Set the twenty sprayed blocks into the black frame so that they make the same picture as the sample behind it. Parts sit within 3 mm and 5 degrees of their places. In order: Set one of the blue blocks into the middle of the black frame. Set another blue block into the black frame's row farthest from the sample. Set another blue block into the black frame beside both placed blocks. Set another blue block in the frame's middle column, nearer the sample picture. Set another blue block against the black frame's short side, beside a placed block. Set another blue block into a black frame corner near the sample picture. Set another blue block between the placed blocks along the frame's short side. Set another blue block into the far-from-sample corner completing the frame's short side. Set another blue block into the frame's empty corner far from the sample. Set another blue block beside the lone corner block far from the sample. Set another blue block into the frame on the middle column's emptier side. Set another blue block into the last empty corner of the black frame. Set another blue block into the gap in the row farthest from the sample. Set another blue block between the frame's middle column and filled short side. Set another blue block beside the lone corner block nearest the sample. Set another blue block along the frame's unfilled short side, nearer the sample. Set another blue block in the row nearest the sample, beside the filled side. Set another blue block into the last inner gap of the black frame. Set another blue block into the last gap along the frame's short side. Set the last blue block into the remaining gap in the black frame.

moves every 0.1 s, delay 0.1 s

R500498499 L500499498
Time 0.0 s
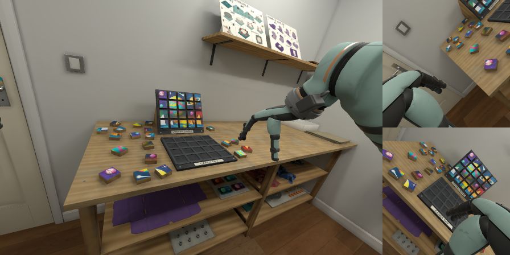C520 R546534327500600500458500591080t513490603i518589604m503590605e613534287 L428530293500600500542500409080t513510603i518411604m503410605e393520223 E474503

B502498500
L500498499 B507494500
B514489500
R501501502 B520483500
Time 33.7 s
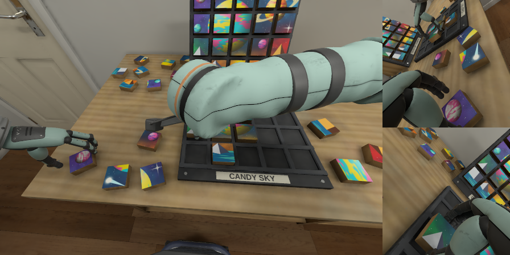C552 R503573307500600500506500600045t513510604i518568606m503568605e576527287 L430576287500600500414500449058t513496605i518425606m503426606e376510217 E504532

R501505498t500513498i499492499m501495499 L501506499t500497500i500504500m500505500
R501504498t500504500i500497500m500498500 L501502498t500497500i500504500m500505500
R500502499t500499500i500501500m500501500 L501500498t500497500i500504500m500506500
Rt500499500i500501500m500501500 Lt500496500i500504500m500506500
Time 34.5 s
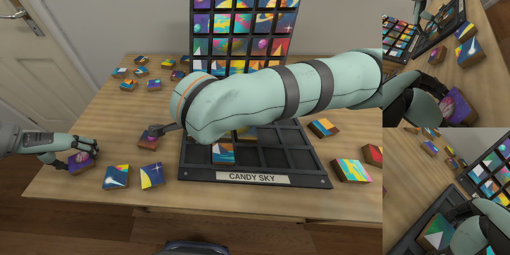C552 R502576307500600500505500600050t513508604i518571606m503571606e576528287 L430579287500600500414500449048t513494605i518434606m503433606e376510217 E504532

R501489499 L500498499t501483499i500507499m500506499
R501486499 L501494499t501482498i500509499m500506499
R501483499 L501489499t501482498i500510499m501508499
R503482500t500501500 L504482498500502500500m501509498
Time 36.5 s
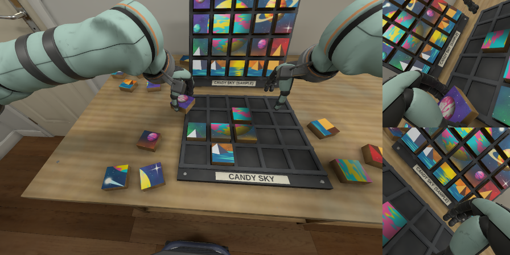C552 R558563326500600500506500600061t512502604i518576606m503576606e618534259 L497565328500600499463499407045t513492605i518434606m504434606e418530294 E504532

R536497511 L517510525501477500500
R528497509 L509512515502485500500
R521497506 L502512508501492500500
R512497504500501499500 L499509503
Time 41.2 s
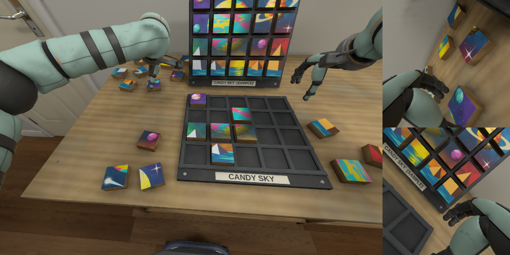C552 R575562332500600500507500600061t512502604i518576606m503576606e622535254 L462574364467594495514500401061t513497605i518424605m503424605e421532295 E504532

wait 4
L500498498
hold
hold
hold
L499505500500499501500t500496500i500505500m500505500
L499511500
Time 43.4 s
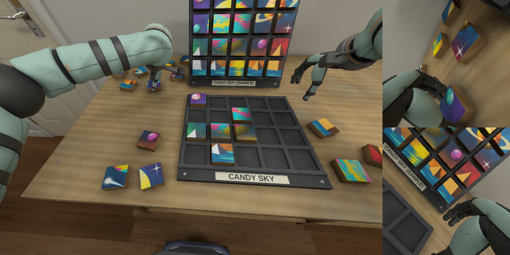C552 R575562332500600500507500600061t512502604i518576606m503576606e622535254 L462579364466594495514500401045t513491605i518434605m503433605e422535296 E504532

L499481496500501500500
L499475492500503500500
L497473484500508500500
L496475475500514499500
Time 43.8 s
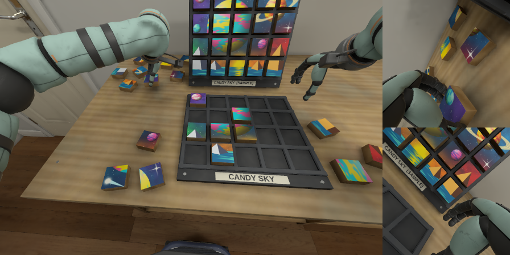C552 R575562332500600500507500600061t512502604i518576606m503576606e622535254 L462570361465594497508500400045t513491605i518434605m503434606e418530294 E504532

L493479464500520499500
L492483457500525500500
L493489460499523500500
L494494468499517500500
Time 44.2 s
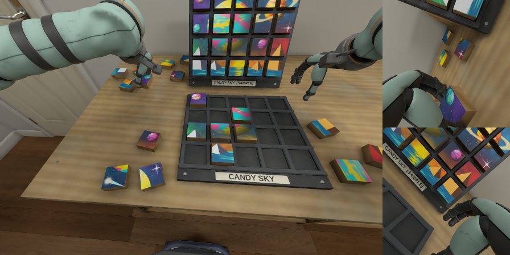C552 R575562332500600500507500600061t512502604i518576606m503576606e622535254 L459563345467594510475501403045t513491605i518434605m503434606e401528285 E504532

L497497480499511500500
L498499489499506500500
L499499495
hold
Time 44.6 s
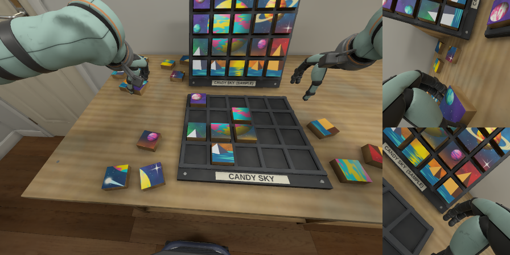C552 R575562332500600500507500600061t512502604i518576606m503576606e622535254 L458562340468594513464500407045t513491605i518434605m503434606e396528282 E504532

hold
B500503497
B499510489
B497521477
B496532465
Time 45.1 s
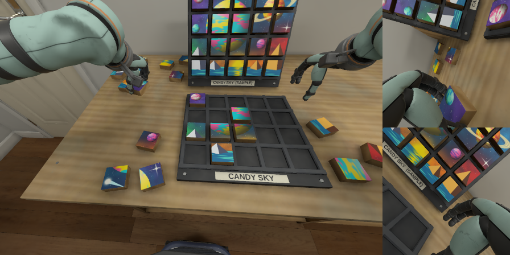C552 R575563332500600500507500600061t512502604i518576606m503576606e620535252 L458562340467594512465500406045t513491605i518434605m503434606e394528282 E504532

B496542455
B496550446
B496557439
B496562433
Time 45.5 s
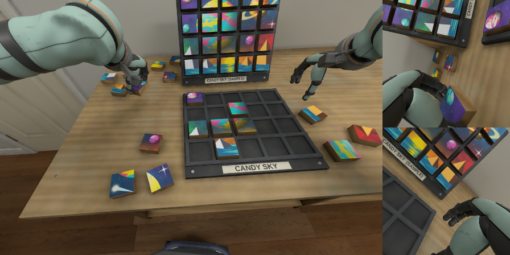C552 R575562332500600500507500600061t512502604i518576606m503576606e620535251 L458562340468594512465500406045t513491605i518434605m503434606e395528284 E504532

B496564431
B496564430
B496563432
B495559436
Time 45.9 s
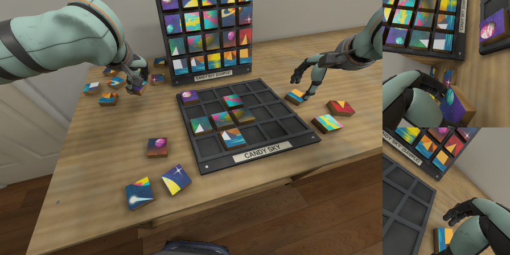C552 R575562332500600500507500600061t512502604i518576606m503576606e620535251 L458563340468594512465500406045t513491605i518434605m503434606e396528285 E504532

B496554442
B496547450
B497537459
B497527469
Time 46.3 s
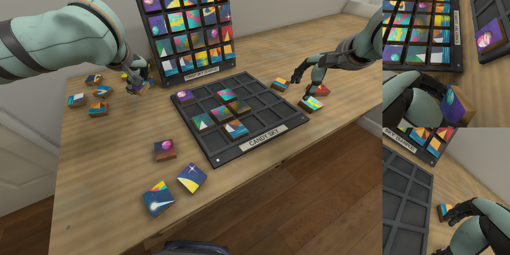C552 R575562332501600500507500600061t512502604i518576606m503576606e622535252 L459563340468594512465500406045t513491605i518434605m503434606e397528283 E504532

B498517481
hold
hold
hold
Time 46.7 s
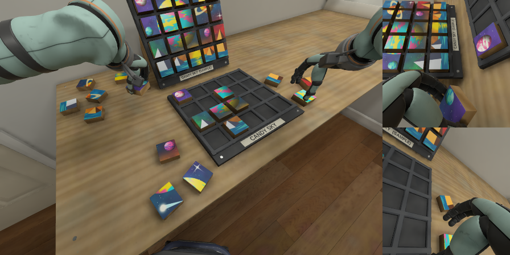C552 R575562332501600500507500600061t512502604i518576606m503576606e623535254 L459563340468594512465500406045t513491605i518434605m503434606e397528282 E504532

hold
hold
hold
L501498498500502500500
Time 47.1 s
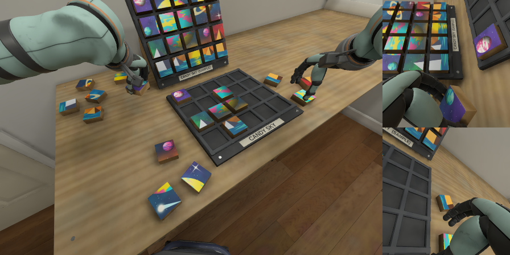C552 R575562332500600500507500600061t512502604i518576606m503576606e622535254 L458563340468594512465500406045t513491605i518434605m503434606e396528282 E504532

L503499498500505500500
L507499497500512500500
L511499495500520500500
L515500493500528500500
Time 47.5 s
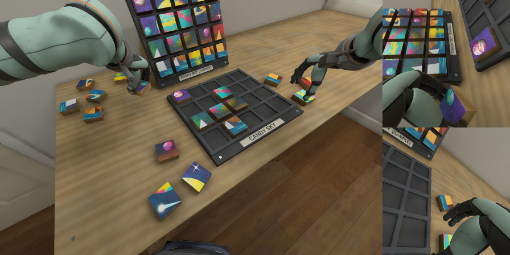C552 R575562332500600500507500600061t512502604i518576606m503576606e622535254 L461563339469594517452500412045t513491605i518434605m503434606e395530281 E504532

L519500491500534499500
L521500491500538499500
L522500491500541500500
L523500492500541500500
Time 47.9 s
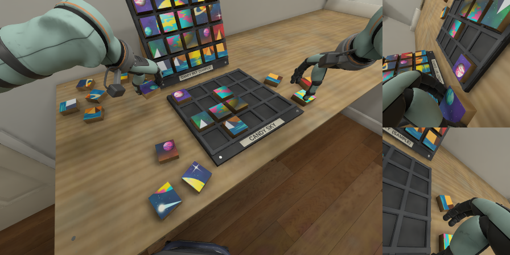C552 R575562332500600500507500600061t512502604i518576606m503576606e622535254 L470563336482594530414500449045t513491605i518434605m503434606e393535281 E504532

L523500492500541499500
L523500492500542499500
L523500493500542500500t502482498i499511498m501507498
L522500493500541500500
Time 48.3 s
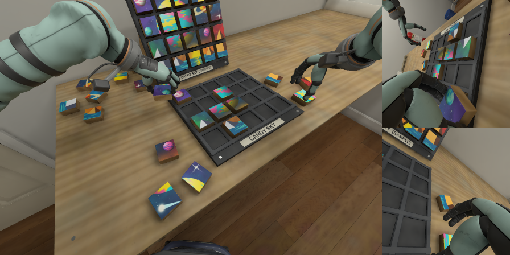C552 R575562332500600500507500600061t512502604i518576606m503576606e622535254 L481564333503594534401500510045t513491605i518434605m503434606e399542286 E504532

L522501493500541500500
L522502493500540500500
L521503494500537500500
L517506495500530500500
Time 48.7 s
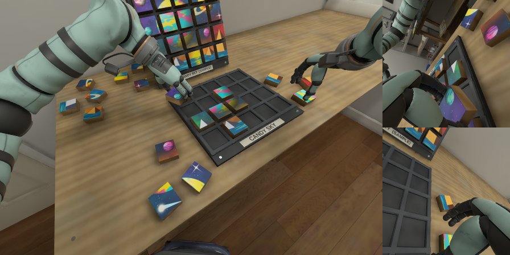C552 R575562332501600500507500600061t512502604i518576606m503576606e622535254 L490565331521594527420500561045t514492605i517434605m504434605e410546293 E504532

L513508496500522500500
L508510497501514500500
L503510497501507500500
L500508498500503500500
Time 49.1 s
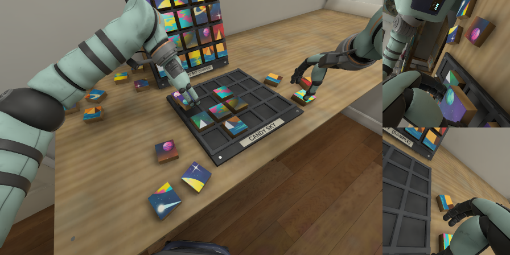C552 R575562332500600500507500600061t512502604i518576606m503576606e622535254 L497569329529594518447500585045t514492605i517434605m504434605e422547297 E504532

L499505499
hold
Lt500482498m500506499
hold
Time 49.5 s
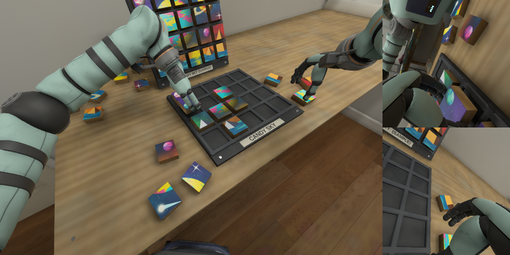C552 R575562332500600500507500600061t512502604i518576606m503576606e622535254 L497572329530594517450500586045t514492605i517434605m504434605e423549297 E504532

hold
L501502499500501500500
L503506499500503500500
L502507499
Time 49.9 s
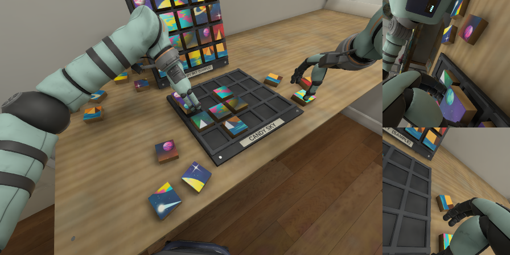C552 R575562332500600500507500600061t512502604i518576606m503576606e622535254 L498573329530594516451500587045t514492605i517434605m503434605e424550297 E504532

L500506498t500486499i500508499m500505499
L499504498t500495500i500503500m500502500
L499502499t500501500i500499500m500499500
Lt500501500m500498500
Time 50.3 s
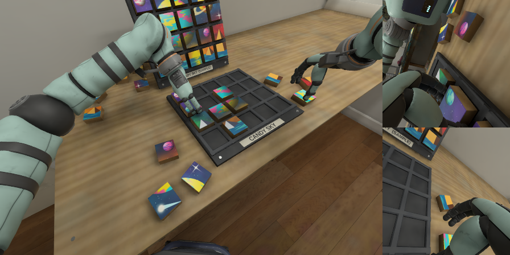C552 R575562332500600500507500600061t512502604i518576606m503576606e622535254 L498576329530594516452501588045t514492605i517434605m503434605e424551297 E504532

Lt500501500i500498500m500497500
Lt500501500i500497500m501496500
L500499498
L500495498t500501500i500497500m501496501
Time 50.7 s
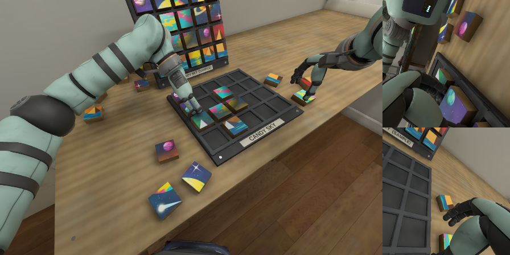C552 R575563332500600500507500600061t512502604i518576606m503576606e622535254 L498576329530594516452501588049t514494605i517432605m503433605e424552297 E504532

L500491498m501495501
L499485498
L498482499m500499500
L496482499500499500500t500498500i500499500
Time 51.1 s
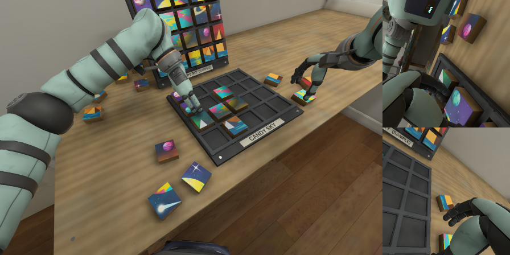C552 R575562332500600500507500600061t512502604i518576606m503576606e622535254 L498572329530594516452501588053t514495605i517430605m504429606e424549297 E504532

L491484499500497500500t499502500i500495500m499496500
L481487500501492500500t499503500i500494500m500495500
L468490501500486500500
L455494501500481500500
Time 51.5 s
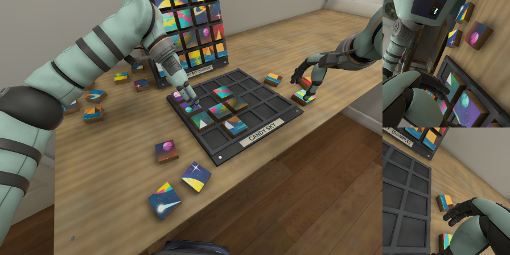C552 R575563332500600500507500600061t512502604i518576606m503576606e622535254 L494566329529594518446500584058t513496605i517426605m503426606e420546296 E504532

L444498501500476500500
L438499502500473500500e445498468
L436499503500473500500e449494463
L436499503499472500500
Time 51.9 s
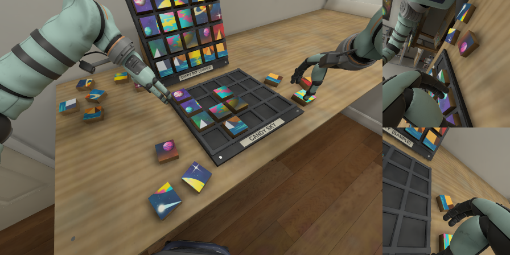C552 R575562332500600500507500600061t512502604i518576606m503576606e622535254 L467565331519594529417500556061t513498605i517424605m504424606e392545280 E504532

L436498503499472500500
L436499503500472500500
L436499503500472500500
L436498503500471501500
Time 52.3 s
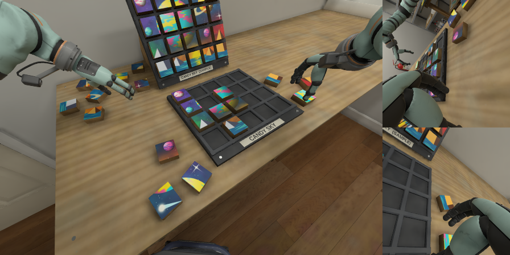C552 R575562332500600500507500600061t512502604i518576606m503576606e622535254 L438565333506594534401501516061t513498605i517424605m504424606e376540261 E504532

L437499503500471501500
L439501503500473501500
L443503503500475501500
L454507502500479501500
